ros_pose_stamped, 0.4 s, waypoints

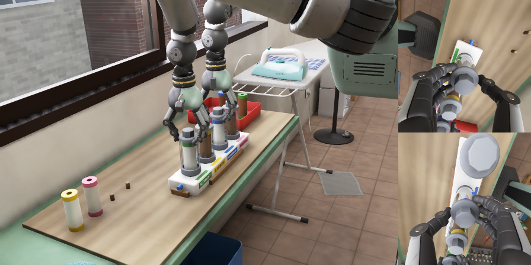R 489 -46 984, 0 0 -100, -96 -29 0, 47, tips 0 -32 144, 23 24 146, 0 33 147, -23 24 146. L 489 135 986, 0 0 -100, 96 30 0, 47, tips 0 32 144, 23 -23 145, 0 -33 147, -23 -24 146. Base. Camera -44 979 1424, 47 -79 -39, -87 -49 -6
right_pose: {position: {x: 0.4892, y: -0.0457, z: 0.9841}, orientation: {x: -0.802, y: 0.597, z: 0.002, w: 0.002}}
right_gripper: {position: 0.0472}
right_thumb: {thumb_x: 0.0000, thumb_y: -0.0318, thumb_z: 0.1443}
right_index: {index_x: 0.0230, index_y: 0.0238, index_z: 0.1460}
right_middle: {middle_x: 0.0000, middle_y: 0.0331, middle_z: 0.1467}
right_ring: {ring_x: -0.0230, ring_y: 0.0238, ring_z: 0.1461}
left_pose: {position: {x: 0.4890, y: 0.1348, z: 0.9860}, orientation: {x: 0.594, y: 0.805, z: -0.002, w: 0.000}}
left_gripper: {position: 0.0472}
left_thumb: {thumb_x: 0.0000, thumb_y: 0.0323, thumb_z: 0.1441}
left_index: {index_x: 0.0230, index_y: -0.0227, index_z: 0.1454}
left_middle: {middle_x: 0.0000, middle_y: -0.0326, middle_z: 0.1466}
left_ring: {ring_x: -0.0230, ring_y: -0.0237, ring_z: 0.1457}
base: {forward: 0.0000, left: 0.0000, turn_left: 0.000}

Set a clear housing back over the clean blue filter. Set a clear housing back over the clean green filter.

right_pose: {position: {x: 0.4890, y: -0.0471, z: 0.9830}, orientation: {x: -0.489, y: 0.872, z: 0.005, w: 0.001}}
right_gripper: {position: 0.0323}
right_thumb: {thumb_x: 0.0000, thumb_y: 0.0028, thumb_z: 0.1297}
right_index: {index_x: 0.0230, index_y: 0.0081, index_z: 0.1415}
right_middle: {middle_x: 0.0000, middle_y: 0.0043, middle_z: 0.1377}
right_ring: {ring_x: -0.0230, ring_y: 0.0059, ring_z: 0.1407}
left_pose: {position: {x: 0.4898, y: 0.1357, z: 0.9850}, orientation: {x: 0.871, y: 0.490, z: 0.002, w: -0.001}}
left_gripper: {position: 0.0323}
left_thumb: {thumb_x: 0.0000, thumb_y: -0.0022, thumb_z: 0.1303}
left_index: {index_x: 0.0230, index_y: -0.0068, index_z: 0.1405}
left_middle: {middle_x: 0.0000, middle_y: -0.0050, middle_z: 0.1388}
left_ring: {ring_x: -0.0230, ring_y: -0.0067, ring_z: 0.1405}
base: {forward: 0.0000, left: -0.0001, turn_left: 0.000}
